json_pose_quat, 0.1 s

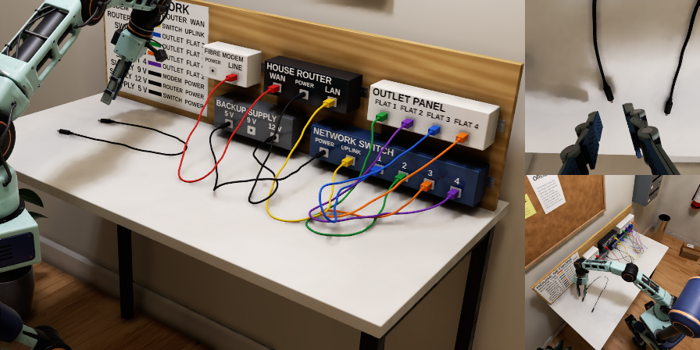R 473 456 884, -32 28 -90, -67 -75 0, 32. Base. Camera -233 -1287 1492, 52 75 -41, 83 -55 4
{"arm": {"position": [0.473, 0.456, 0.884], "rotation": [0.077, -0.912, 0.347, 0.206], "gripper": 0.032}, "base": [0.000, 0.000, 0.000]}

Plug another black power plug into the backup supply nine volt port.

{"arm": {"position": [0.476, 0.457, 0.868], "rotation": [0.079, -0.912, 0.348, 0.204]}}
